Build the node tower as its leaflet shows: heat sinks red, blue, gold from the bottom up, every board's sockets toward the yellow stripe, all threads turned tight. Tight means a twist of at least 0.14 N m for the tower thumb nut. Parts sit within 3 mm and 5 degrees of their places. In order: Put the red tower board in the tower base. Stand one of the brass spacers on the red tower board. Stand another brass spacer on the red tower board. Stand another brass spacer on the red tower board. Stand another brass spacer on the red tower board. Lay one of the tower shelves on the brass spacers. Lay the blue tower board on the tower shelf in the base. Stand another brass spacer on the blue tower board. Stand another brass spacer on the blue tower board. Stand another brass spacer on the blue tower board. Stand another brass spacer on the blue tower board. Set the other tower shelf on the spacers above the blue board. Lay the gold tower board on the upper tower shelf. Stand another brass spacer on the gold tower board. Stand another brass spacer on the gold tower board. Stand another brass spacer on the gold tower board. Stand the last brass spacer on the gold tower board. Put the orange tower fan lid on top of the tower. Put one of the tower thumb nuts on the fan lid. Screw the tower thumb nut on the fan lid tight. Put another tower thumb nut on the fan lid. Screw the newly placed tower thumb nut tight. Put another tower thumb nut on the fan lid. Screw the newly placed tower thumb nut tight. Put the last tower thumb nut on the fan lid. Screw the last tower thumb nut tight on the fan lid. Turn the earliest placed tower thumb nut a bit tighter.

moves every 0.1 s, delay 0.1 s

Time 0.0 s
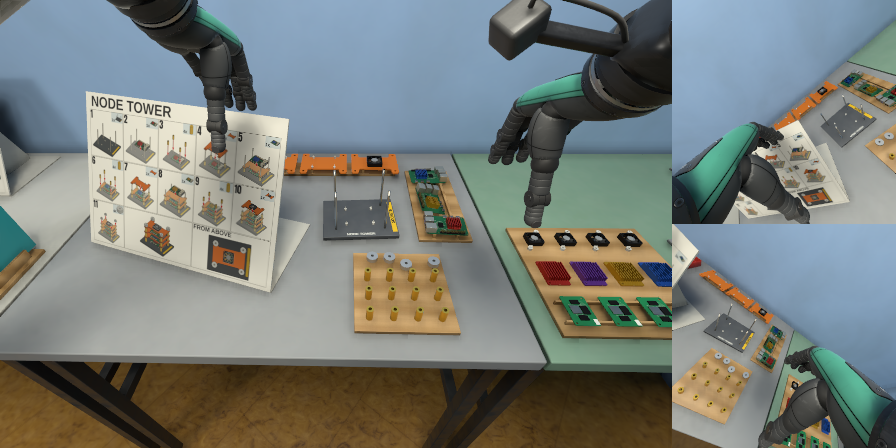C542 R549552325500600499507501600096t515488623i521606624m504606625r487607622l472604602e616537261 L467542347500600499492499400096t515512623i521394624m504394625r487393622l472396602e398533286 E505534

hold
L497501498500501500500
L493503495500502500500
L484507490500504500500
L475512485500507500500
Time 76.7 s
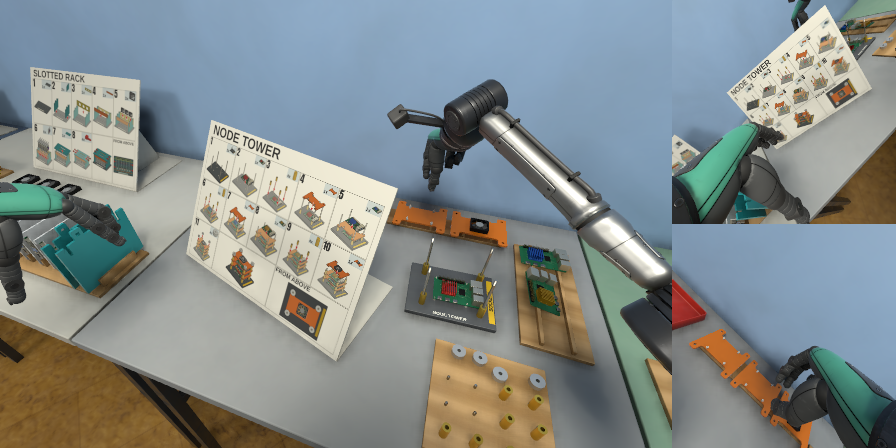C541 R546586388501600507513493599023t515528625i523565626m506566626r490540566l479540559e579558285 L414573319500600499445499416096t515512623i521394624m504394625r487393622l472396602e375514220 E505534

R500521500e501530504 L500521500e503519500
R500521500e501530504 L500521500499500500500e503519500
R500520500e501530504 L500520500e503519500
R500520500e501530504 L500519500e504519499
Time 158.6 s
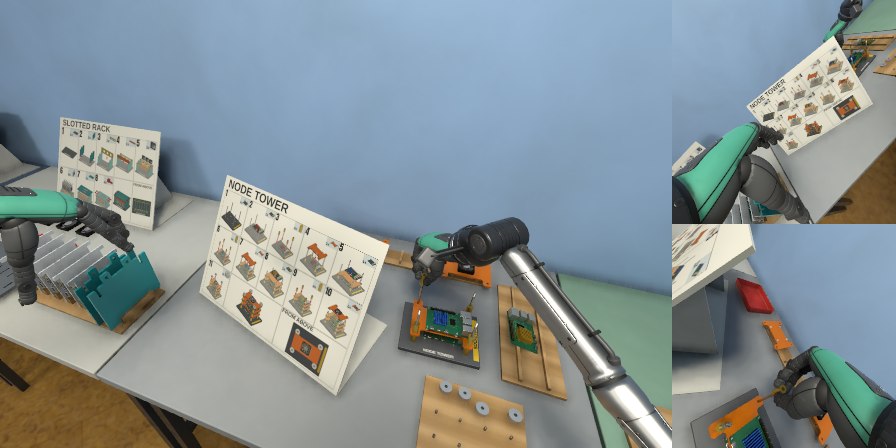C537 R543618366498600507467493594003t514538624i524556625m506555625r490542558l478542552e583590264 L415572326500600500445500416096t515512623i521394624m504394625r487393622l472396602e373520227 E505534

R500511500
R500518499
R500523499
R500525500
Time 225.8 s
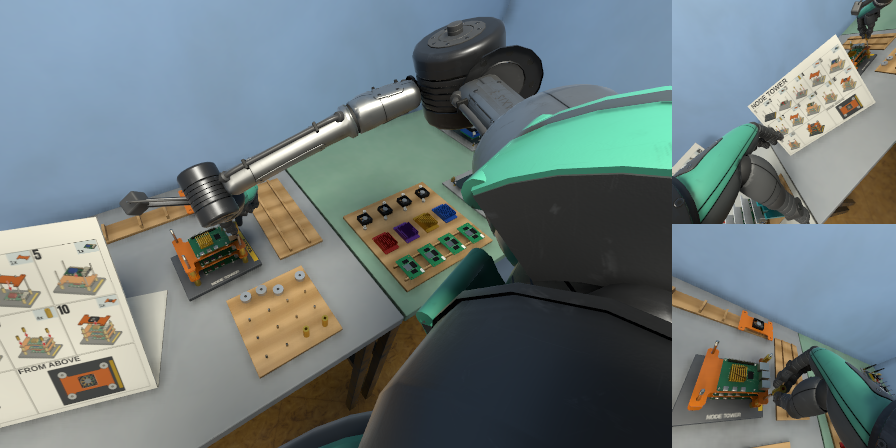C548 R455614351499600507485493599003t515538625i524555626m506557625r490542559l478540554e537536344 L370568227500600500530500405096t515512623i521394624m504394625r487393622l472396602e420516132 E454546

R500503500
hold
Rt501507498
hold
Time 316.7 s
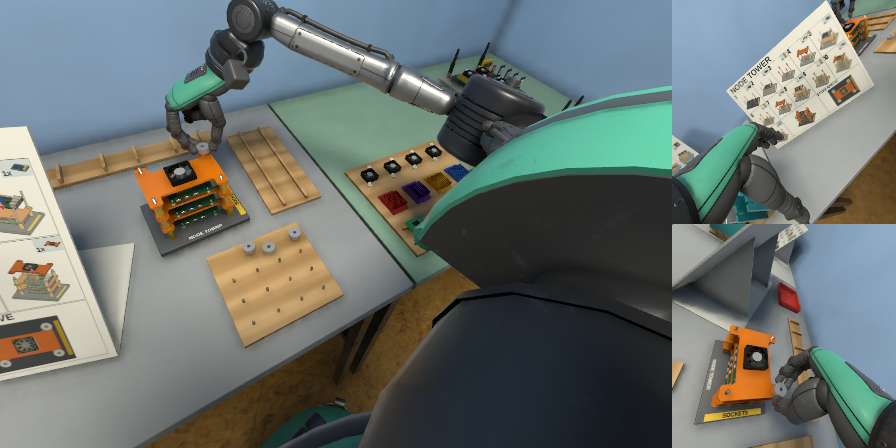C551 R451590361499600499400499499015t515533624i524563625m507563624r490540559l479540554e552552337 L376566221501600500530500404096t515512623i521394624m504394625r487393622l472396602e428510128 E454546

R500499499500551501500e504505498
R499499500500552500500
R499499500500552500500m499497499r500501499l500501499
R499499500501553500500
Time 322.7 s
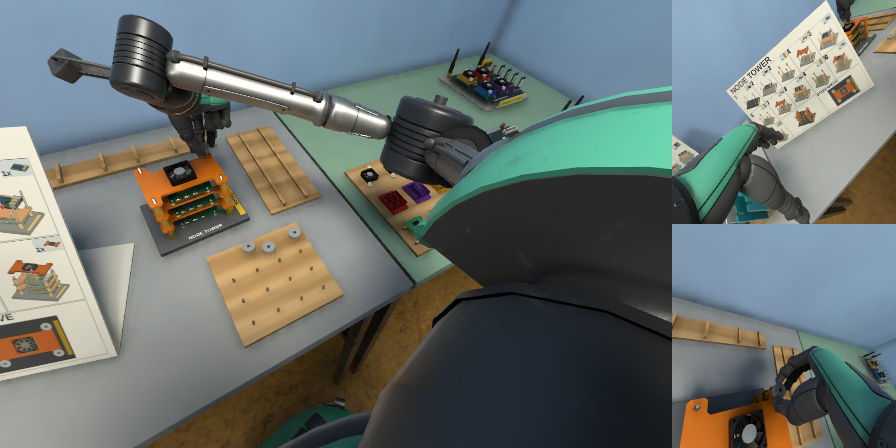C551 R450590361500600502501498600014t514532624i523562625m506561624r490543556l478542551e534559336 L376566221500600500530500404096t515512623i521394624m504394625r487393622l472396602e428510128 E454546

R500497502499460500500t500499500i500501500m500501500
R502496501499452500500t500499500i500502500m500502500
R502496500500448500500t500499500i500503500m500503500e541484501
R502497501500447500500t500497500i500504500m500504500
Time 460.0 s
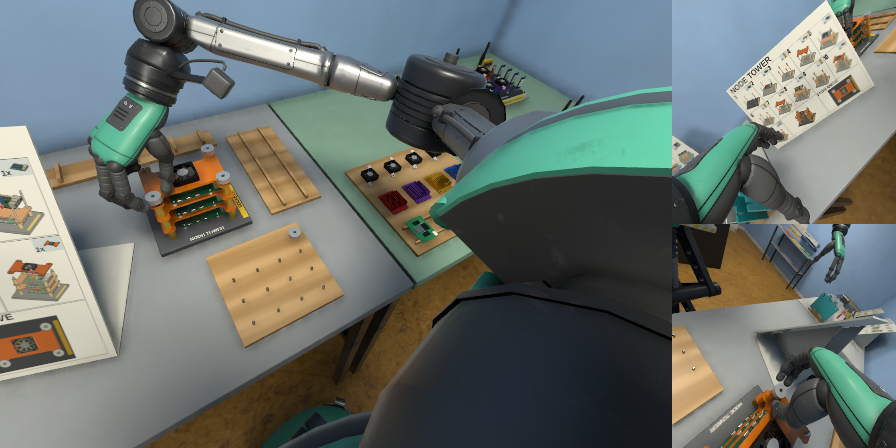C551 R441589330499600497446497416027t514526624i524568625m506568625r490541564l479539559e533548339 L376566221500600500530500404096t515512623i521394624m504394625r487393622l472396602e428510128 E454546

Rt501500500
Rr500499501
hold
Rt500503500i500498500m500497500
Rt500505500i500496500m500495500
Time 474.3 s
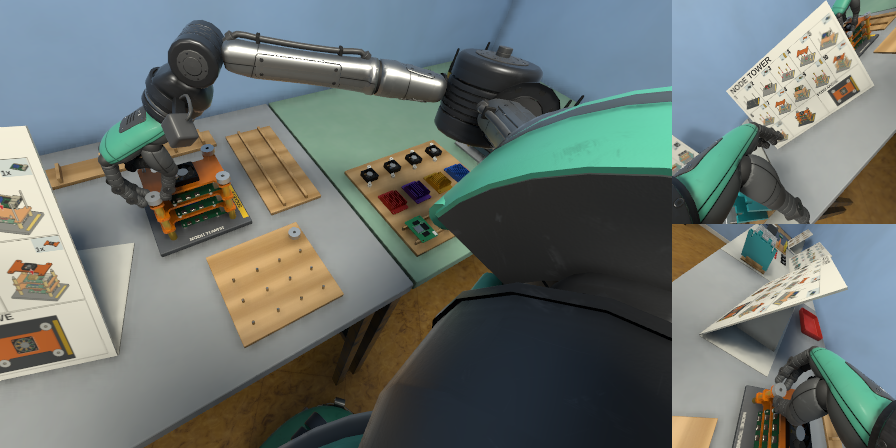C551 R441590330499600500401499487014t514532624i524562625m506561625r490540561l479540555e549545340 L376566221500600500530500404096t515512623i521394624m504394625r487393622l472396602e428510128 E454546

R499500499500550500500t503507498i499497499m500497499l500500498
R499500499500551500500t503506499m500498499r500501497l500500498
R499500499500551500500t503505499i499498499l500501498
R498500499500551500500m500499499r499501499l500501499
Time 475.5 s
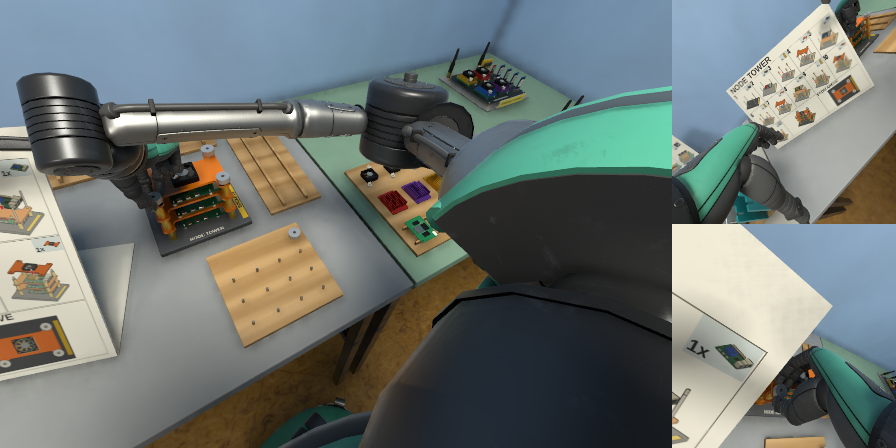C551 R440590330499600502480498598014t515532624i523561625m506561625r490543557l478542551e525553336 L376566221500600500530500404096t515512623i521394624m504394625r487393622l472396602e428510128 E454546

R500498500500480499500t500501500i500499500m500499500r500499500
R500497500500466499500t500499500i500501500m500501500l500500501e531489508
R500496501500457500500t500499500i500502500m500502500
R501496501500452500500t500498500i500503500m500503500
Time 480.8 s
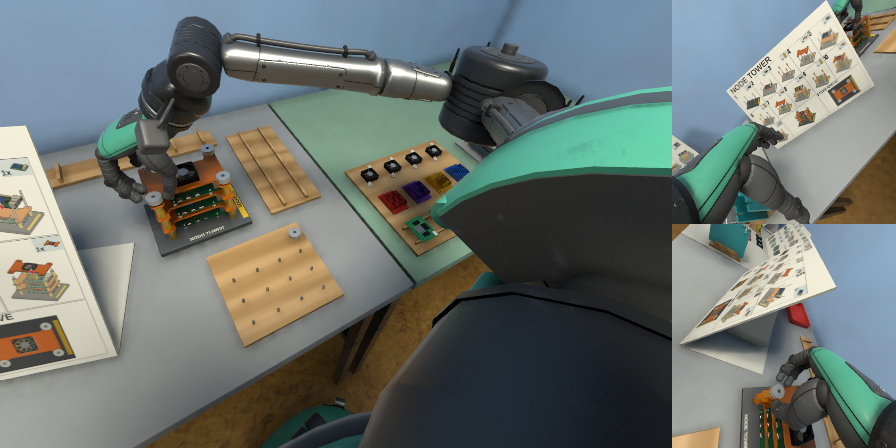C551 R441588330499600500400499490025t514526624i524567625m506567625r490541558l478541552e549544339 L376566221500600500530500404096t515512623i521394624m504394625r487393622l472396602e428510128 E454546

R499502501499451500500r500500503
R499502500499454500500r500500502l500500503
R500503500499459500500r500500502
R500501500500474500500r500500502
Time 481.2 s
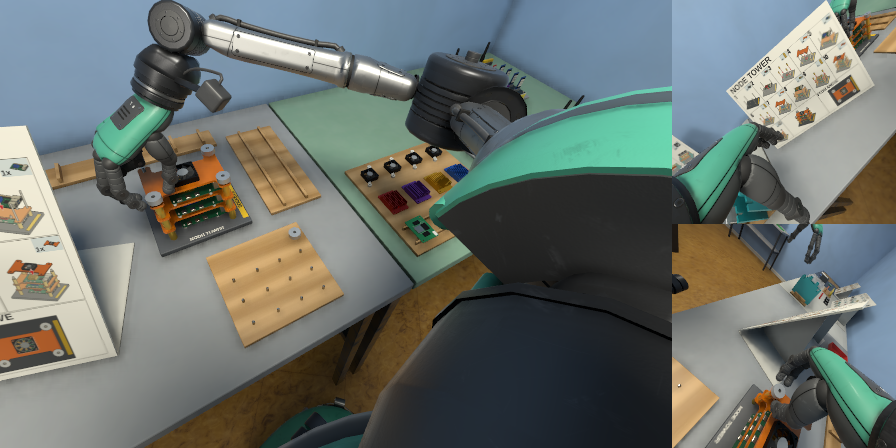C551 R441589330499600498430498429028t514525625i524568626m506568625r490540562l478540556e538548339 L376566221500600500530500404096t515512623i521394624m504394625r487393622l472396602e428510128 E454546

R500500500500490500500r500500502l501500502
R501500500500498500500r500500502
R501500500r500500502
Rt501503500i500497500m500499500l500499501
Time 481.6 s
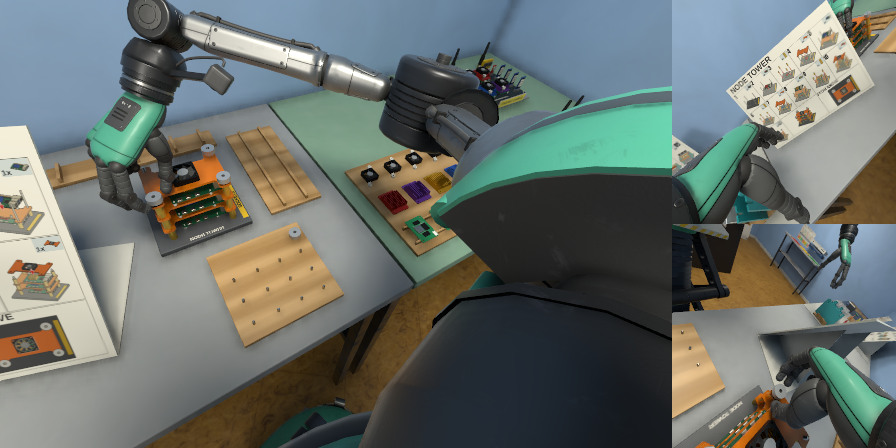C551 R441589330499600497449497414028t514525625i524568626m506568625r490540565l479540559e532548339 L376566221500600500530500404096t515512623i521394624m504394625r487393622l472396602e428510128 E454546

Rt501506500i500494500m500495500
Rt500506500
R500500500501501500500t500504500m500495500
R500500500501502500500t500504499i499497499m500499500r500500499l501500499
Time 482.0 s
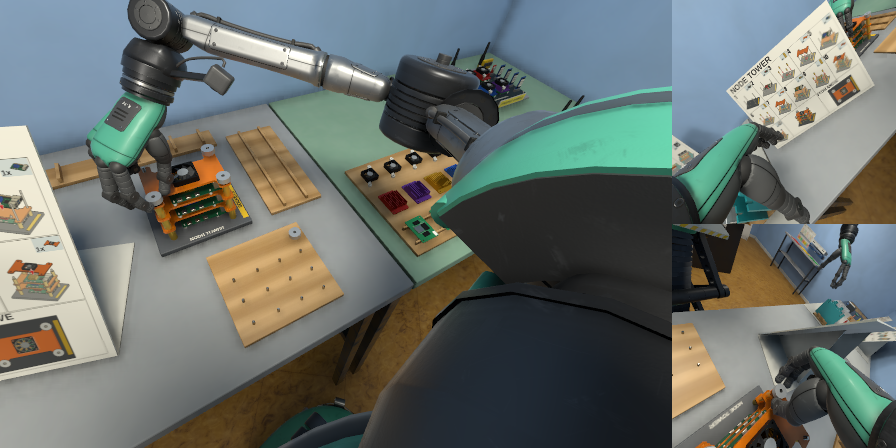C551 R441589330499600497449497414019t515530625i524563626m506564625r490540566l478539560e532548339 L376566221500600500530500404096t515512623i521394624m504394625r487393622l472396602e428510128 E454546

R500500500500513500500t501508497i499495498m500498498r500500497l501500497e513496502
R500500500500527500500t500507498i499496499m500499499
R501500500500539500500t501508498i500496499m500498499r500500497l501500497
R501500500500546501500r500500497l501500497
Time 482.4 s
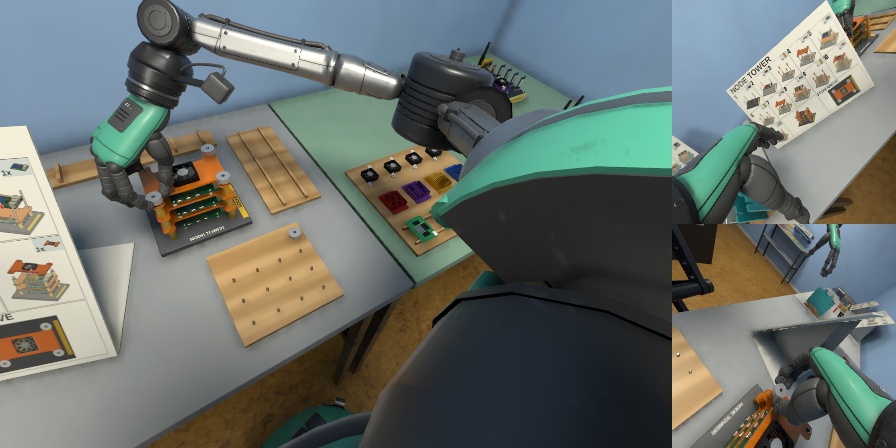C551 R441590330500600498433498426016t515532624i524561625m506563624r490540564l479539557e537547339 L376566221501600500530500404096t515512623i521394624m504394625r487393622l472396602e428510128 E454546

R500500499500548501500i499495499m500497499r500500497
R500500499500548500500t501508498m500496499r500500497l500500498
R499500499500549500500r500500497l500500498e509502498
R499500500500550500500t502507498l500501498
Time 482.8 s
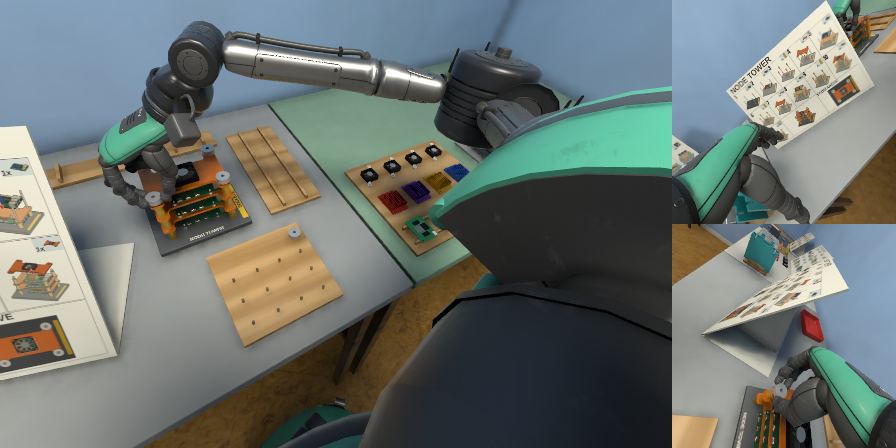C551 R441590330499600499401499485015t514532624i524561626m507563625r490540560l479539554e549545339 L376566221500600500530500404096t515512623i521394624m504394625r487393622l472396602e428510128 E454546

R499500500500550500500i499497499m499497499r500501498
R499500500500551500500t503506499m499498499l500501499
R499500500501551500500t502505499r499502500l500501500
R499500500501551500500i500498499e457508498
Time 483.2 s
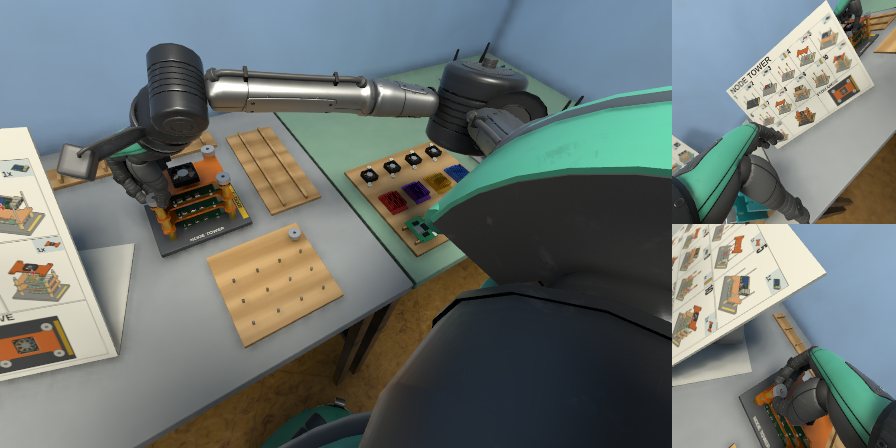C551 R441590330499600500416499555015t514532624i524561625m506563625r490540558l479540552e545549339 L376566221500600500530500405096t515512623i521394624m504394625r487393622l472396602e428510128 E454546

R499500500500547499500l500500501
R500500500500542499500r500501501e458505494
R500500500500528499500
R500500500501512499500m500497499
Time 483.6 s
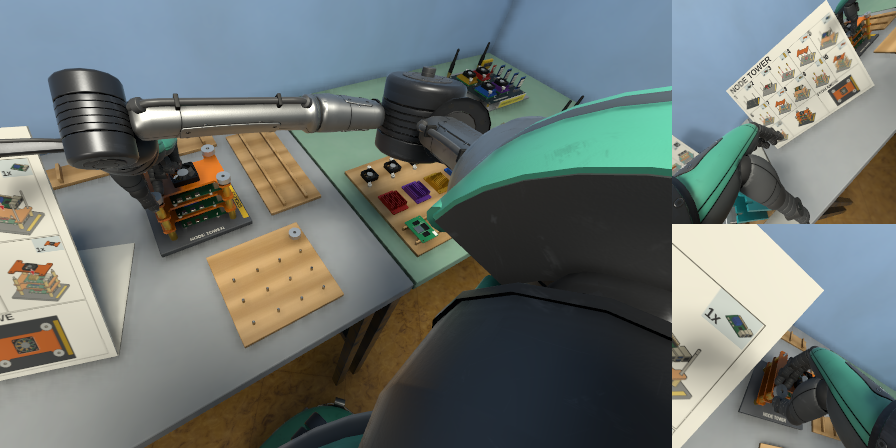C551 R440590330498600501469499595015t515532624i524560625m506563625r490542558l478541553e528552337 L376566221500600500530500404096t515512623i521394624m504394625r487393622l472396602e428510128 E454546

Rt502506499i499498500
R501500500500501499500m500496499r500500499
Rl500501499
R500500500500499499500t501505499m500497499
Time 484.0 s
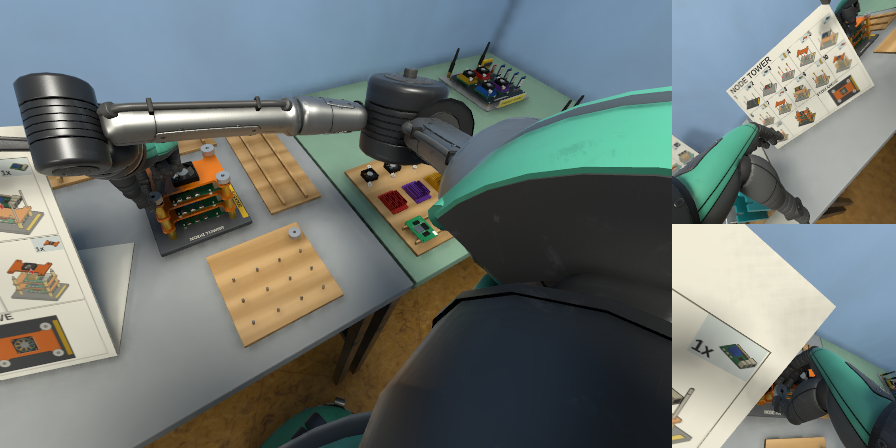C551 R440590330499600502480498598015t515532624i524561626m506563625r490542559l478541553e525552336 L376566221500600500530500404096t515512623i521394624m504394625r487393622l472396602e428510128 E454546

R500499501500489500500t500502499i500499499m500499499l501500500
R501498501500474500500t499500500i500501500m500501500r500500501l500499501
R501497501500461500500t500499500
R502496501500454500500t499499500i500502500m500503500
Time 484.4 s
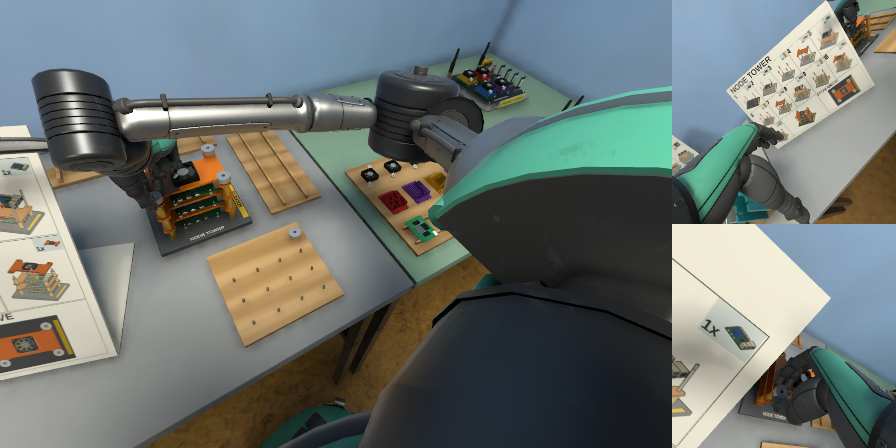C551 R440589330500600502463498593016t516531625i523561625m506563625r490542558l478541553e530551338 L376566221501600500530500404096t515512623i521394624m504394625r487393622l472396602e428510128 E454546

R502496501500451500500t499499500i500503500m500503500e543486504
R501497501499450500500t499497499i500504500m500504500e537486502
R500498501499450500500t500496500i500505500r500500502l501499502
R500499501499451501500r500500503l501498503
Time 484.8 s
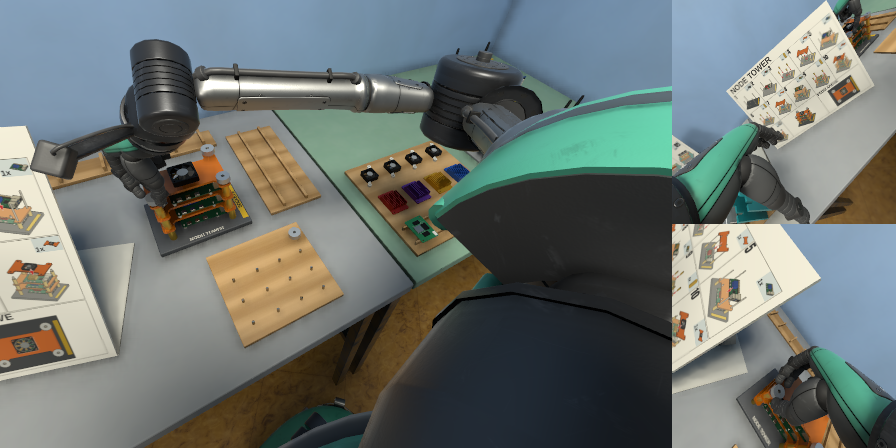C551 R441588330500600501412499547022t515529625i523564625m506566625r490542559l478540553e546546339 L376566221500600500530500404096t515512623i521394624m504394625r487393622l472396602e428510128 E454546

R500499501499452501500r500501503l501498503
R501500501499452501500r500500502l501499502
R500501500499451501500r500500502l501500502
R499502501499450500500
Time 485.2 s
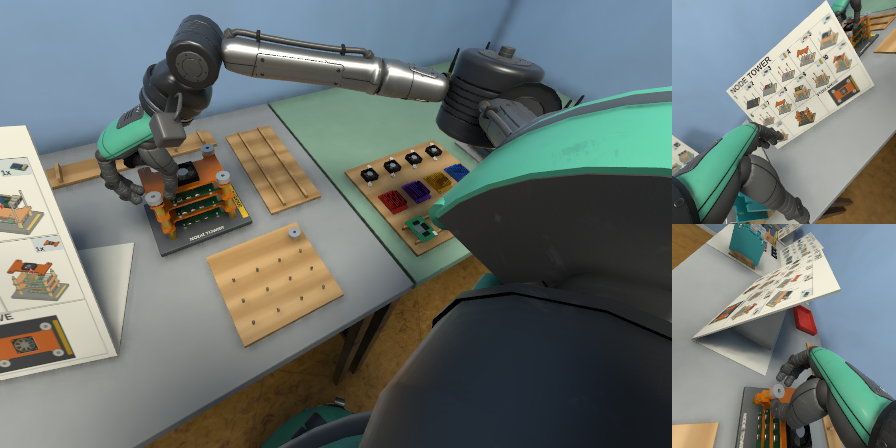C551 R441588330499600499402499478027t515526625i524568625m506568625r490542562l479538557e548545339 L376566221500600500530500404096t515512623i521394624m504394625r487393622l472396602e428510128 E454546

R499502500499452500500r500500502l500500501
R499502500500457501500r500499501l500500501
R500501500500470501500r500499501e474499498
R500500499500486500500r500499501l500501501
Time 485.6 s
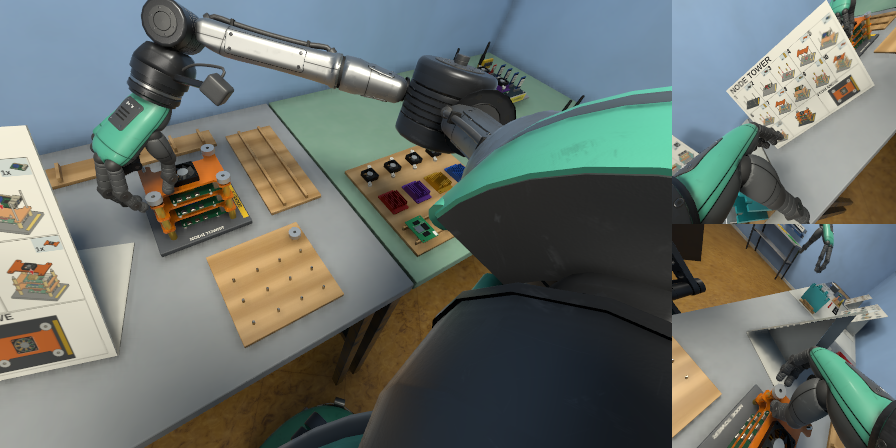C551 R441589330499600498438498421027t515526625i524568625m506568625r490542564l479538558e535548339 L376566221500600500530500404096t515512623i521394624m504394625r487393622l472396602e428510128 E454546

R501500500500496500500
R501501500r500499501
hold
Rt500506500i500495500m501496501
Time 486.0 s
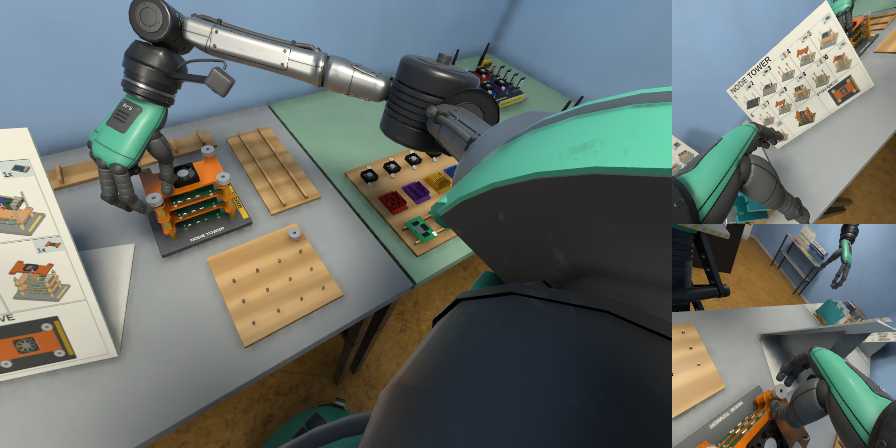C551 R441590330499600497449497414027t515526625i524568625m506568625r490540566l479539559e532548339 L376566221500600500530500405096t515512623i521394624m504394625r487393622l472396602e428510128 E454546

hold
R500501500500501500500t500506500i500495500m500495500
Rt500503499m500498499
R500501500500509500500t501508497i500496499m500496498r500500499l500500499
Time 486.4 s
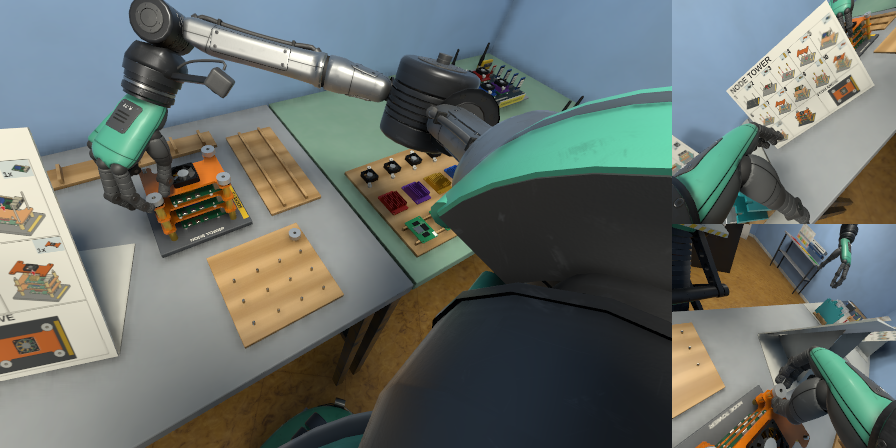C551 R441590330499600497448497414017t515531625i524563626m506564626r490540566l479539559e532548339 L376566221500600500530500404096t515512623i521394624m504394625r487393622l472396602e428510128 E454546

R500501500501523500500r500500497l501500497
R501500500501536500500t500506498
R501500499500544500500t501509498i499496499m499497499r500500497l501500497
R500500499500548500500t501511497i498495498m499496498r500500497l500500498
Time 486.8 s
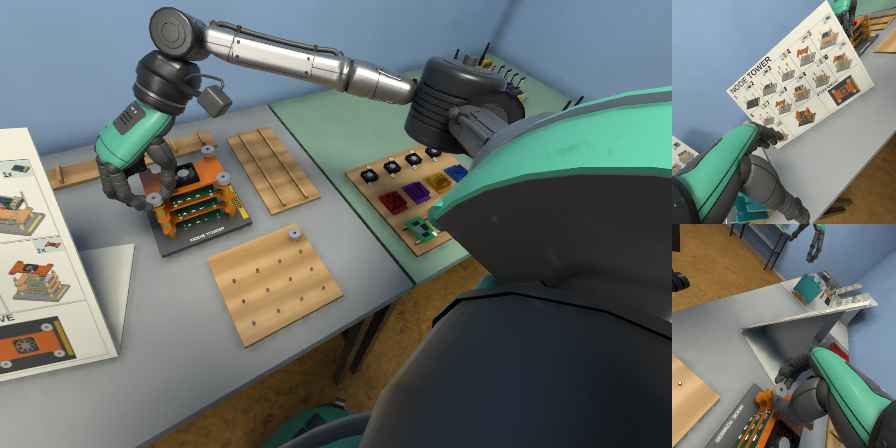C551 R441590330499600499420499440015t515533624i524562625m507562625r490540563l479539557e540548339 L376566221500600500530500405096t515512623i521394624m504394625r487393622l472396602e428510128 E454546

R500500499500548500500t502513496i498494498m500495498l500500498
R499500499500548501500t503514496i499493498m500494498r500500497l500500498
R499500499500549501500i499493498l500501498e502505499
R498500500500551500500m500495498r500501497l500501498
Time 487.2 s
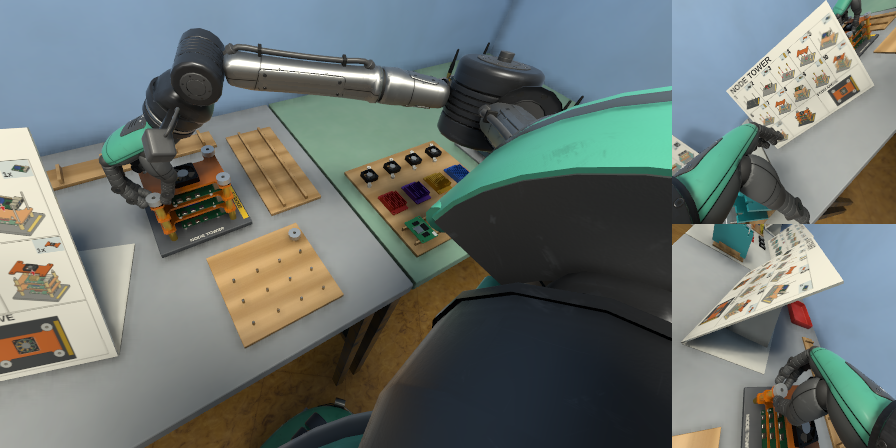C551 R441590330499600500400499506013t514533624i524561625m506561624r490540560l479539554e550546339 L376566221500600500530500404096t515512623i521394624m504394625r487393622l472396602e428510128 E454546

R498500500500551500500t503512496l500501498
R498500500500551500500
R498500500500551500500t504511497i499496499m500497499r499501498l500501499e458509498
R498500500501549499500l500501499
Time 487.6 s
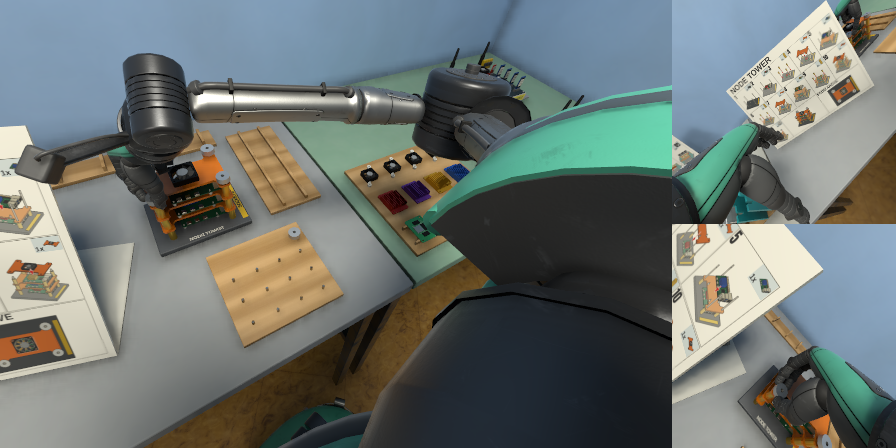C551 R441590330498600500430499572013t513533624i524560625m506561624r490541557l478540552e542550339 L376566221500600500530500404096t515512623i521394624m504394625r487393622l472396602e428510128 E454546

R498500500501544499500t505511497r500501499l500501499e456506493
R498500500500533499500t505510497i499497499r500502499
R499500500500517499500
Rt507510498
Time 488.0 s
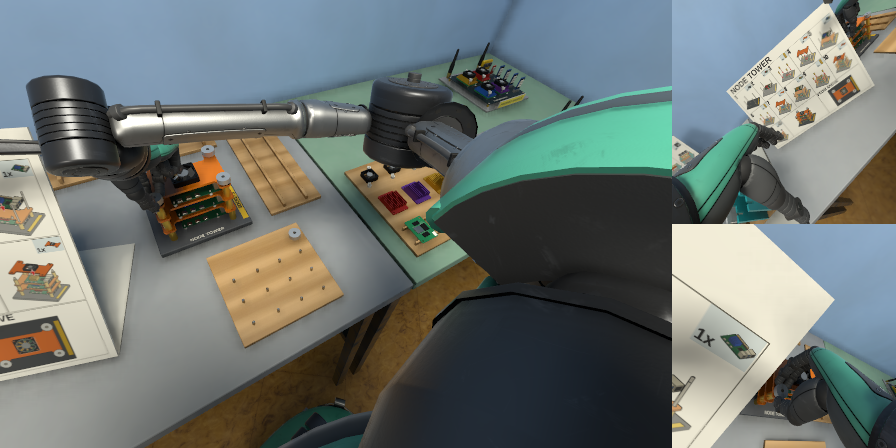C551 R440590330499600501478498598014t512533624i524560625m506562625r490543556l478542551e526553337 L376566221500600500530500405096t515512623i521394624m504394625r487393622l472396602e428510128 E454546

hold
hold
R500499501t503506498i499498499m500498499
R500499501500498499500t500501500i500499500m500499500
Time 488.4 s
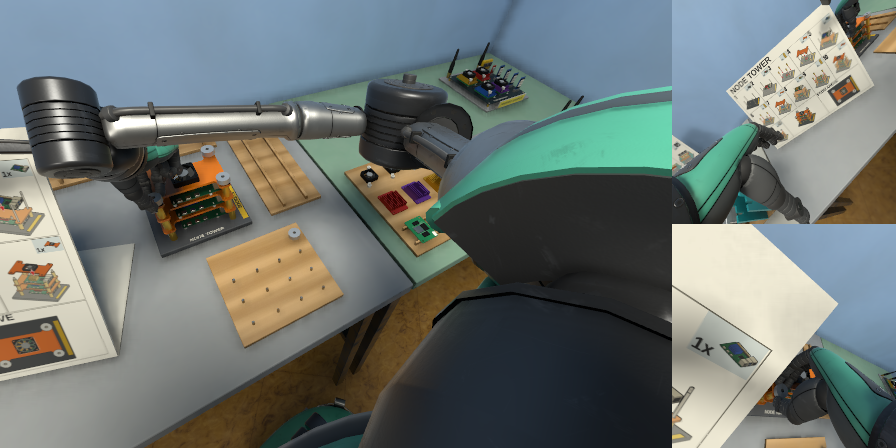C551 R440590330499600502479498598014t514533624i524561625m506562625r490543556l478542551e525554336 L376566221500600500530500404096t515512623i521394624m504394625r487393622l472396602e428510128 E454546

R500497501500485499500t499499500i500501500m500501500
R501496501500469499500t500499500i500502500m500502500
R501495501500458500500t500499499i500503500m500503500e540487508
R502496501499452500500t500498499i500503500m500503500e544486506
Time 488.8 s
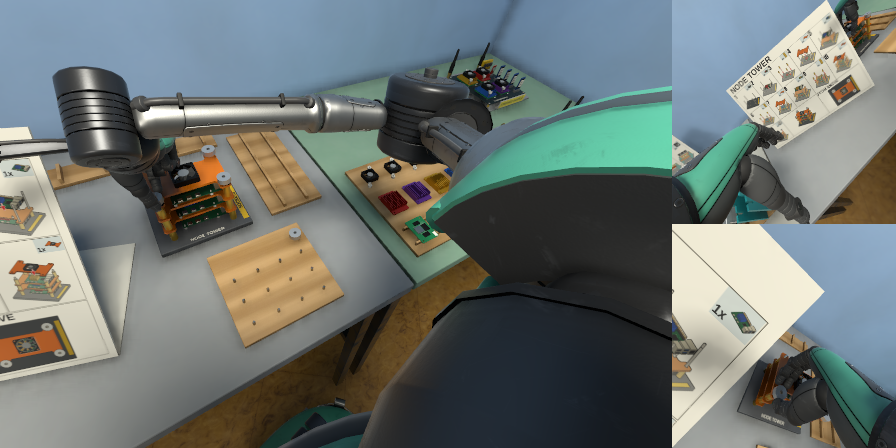C551 R440589330499600502451498587018t513530624i523562625m506564625r490543556l478542551e531552338 L376566221501600500530500404096t515512623i521394624m504394625r487393622l472396602e428510128 E454546

R502497501499449499500t501495499i500505500m500504500r500499502l500499501e541487503
R501500501500448500500t501495500i500505500r500498506l501498505
R501501501500449500500r500499504l500499504
R501503501499451500500t501499501r500497504l500499503
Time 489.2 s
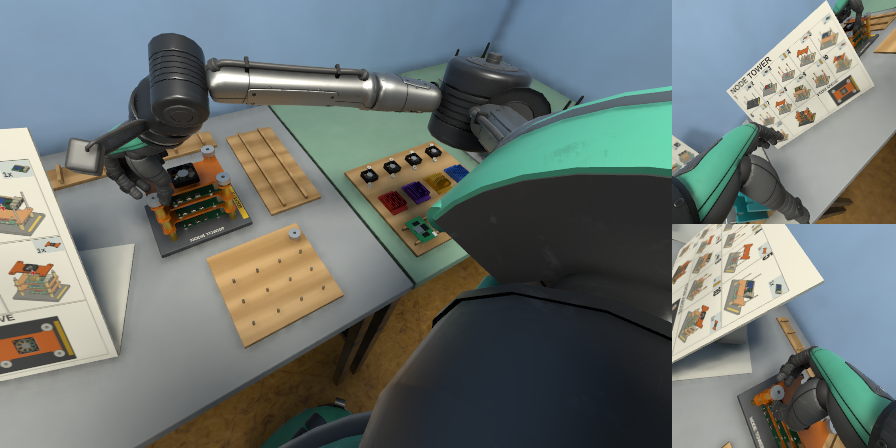C551 R441589330499600501405499531028t514525624i524568625m506568625r490541559l478540554e547547339 L376566221500600500530500405096t515512623i521394624m504394625r487393622l472396602e428510128 E454546

R500503501499455501500r500498504l500500502
R500503501499461501500
R500502500499475500500l501500502
R499500500499490500500r500500502
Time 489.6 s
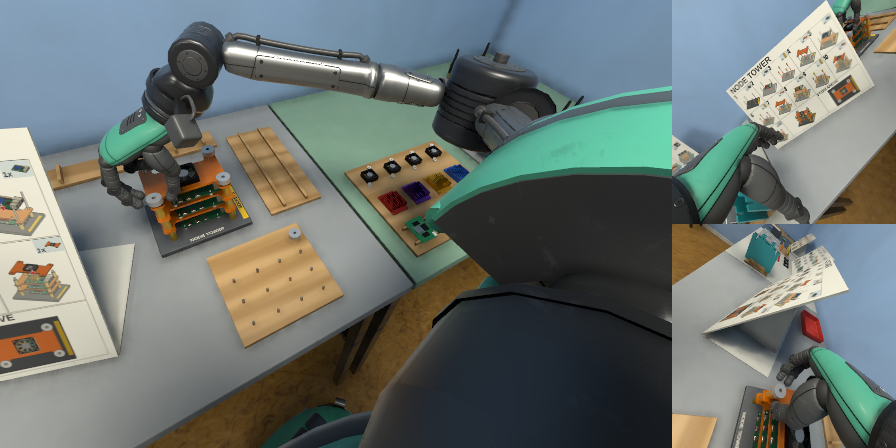C551 R441590330498600500403498476029t514525624i524569625m506568625r490539564l478540556e548547339 L376566221500600500530500404096t515512623i521394624m504394625r487393622l472396602e428510128 E454546

Rr500501502l500500502
Rl500500502
R501500500t501503500i500499501m500499501l500499502
Rt501506500i500496501m500496501
R501501500i500495500m500495500
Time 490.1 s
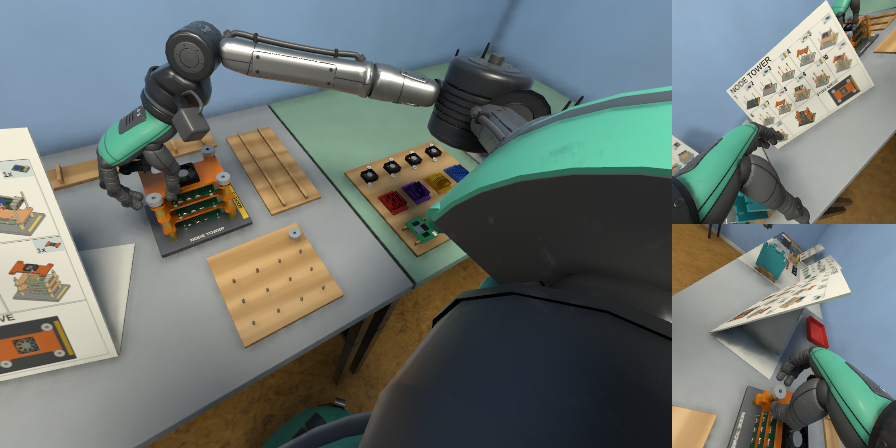C551 R441590330498600499406498467028t515525625i524569625m506568625r490540566l478539559e547547339 L376566221500600500530500405096t515512623i521394624m504394625r487393622l472396602e428510128 E454546

R501501500500501500500t500505500i500493500m500494500
R501501500500503500500t500503499i500497499m500498499
R500500500500514500500t500509497i499494498m500495498r500500498l501501498
R500501499500529500500t501512497i499494498m500495498r500500497
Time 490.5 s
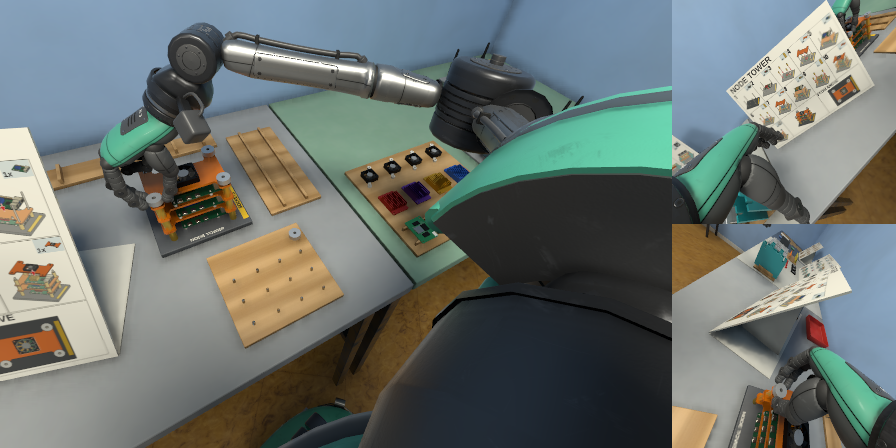C551 R441590330498600499405498469017t515531624i524563626m506563626r490540566l478539560e548547339 L376566221500600500530500405096t515512623i521394624m504394625r487393622l472396602e428510128 E454546

R500500499500541500500t501511497i499494498r500500497l501501497e506504499
R500500499500547500500t503512496i499494498m500496498r500500497
R499500499500551500500m499494497r500500497l500500498
R498500499501552500500t506512496i499494498r500500497l500500498
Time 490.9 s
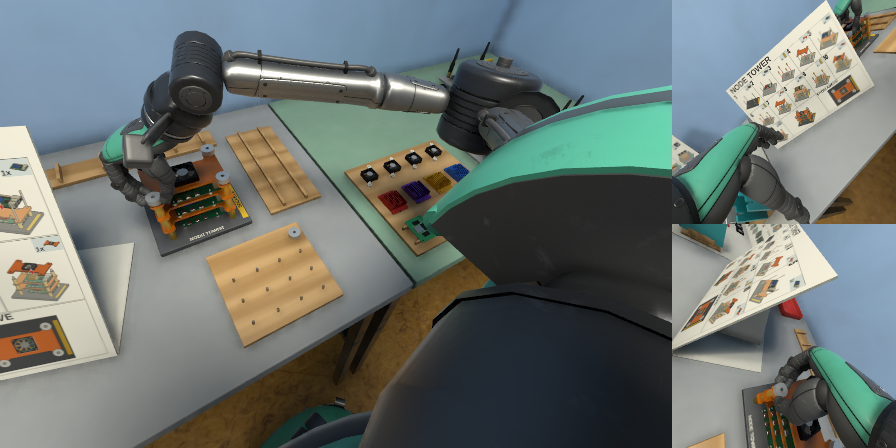C551 R441590330499600500402499522014t512533624i524562625m507562625r490540563l479540557e549548339 L376566221501600500530500404096t515512623i521394624m504394625r487393622l472396602e428510128 E454546

R498500499501552500500r500500497l500500498
R498499498500551500500t508514496i499494498l500501498e455508497
R498500499500547500500r500501497l500501498
R498499500501541499500t507514496m500494498l500501498
